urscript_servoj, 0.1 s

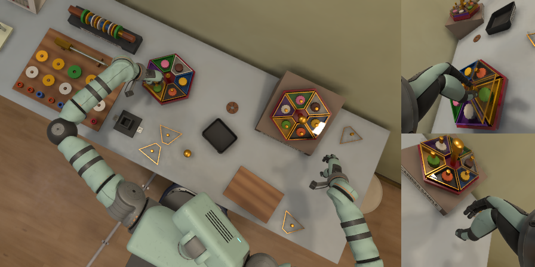R joints 96 99 -85 119 88 -56 62, 531 -333 127, 0 0 -100, 99 10 0, 37, tips 13 15 104, 20 63 105, 5 64 105. L joints 51 91 -39 93 135 -65 -26, 535 385 89, 0 0 -100, -62 78 0, 3, tips 13 -26 104, 13 -47 106, 5 -37 55. Torso joints 150. Base. Camera 256 75 1279, 15 5 -99, 46 -89 2
servoj([1.6687, 1.7348, -1.4819, 2.0842, 1.5428, -0.9801, 1.0810]) # right
rq_move(139) # right
set_thumb([0.013, 0.015, 0.104]) # right
set_index([0.020, 0.063, 0.105]) # right
set_middle([0.005, 0.064, 0.105]) # right
servoj([0.8860, 1.5864, -0.6774, 1.6279, 2.3597, -1.1410, -0.4480]) # left
rq_move(245) # left
set_thumb([0.013, -0.026, 0.104]) # left
set_index([0.013, -0.047, 0.106]) # left
set_middle([0.005, -0.037, 0.055]) # left
set_torso([0.150])
set_base([0.000, 0.000, 0.0000])

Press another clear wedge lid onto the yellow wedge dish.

rq_move(140) # right
set_index([0.020, 0.064, 0.105]) # right
servoj([0.8824, 1.5774, -0.6805, 1.6178, 2.3632, -1.1457, -0.4526]) # left
rq_move(255) # left
set_thumb([0.014, -0.033, 0.102]) # left
set_index([0.014, -0.041, 0.104]) # left
set_base([0.000, 0.000, -0.0001])
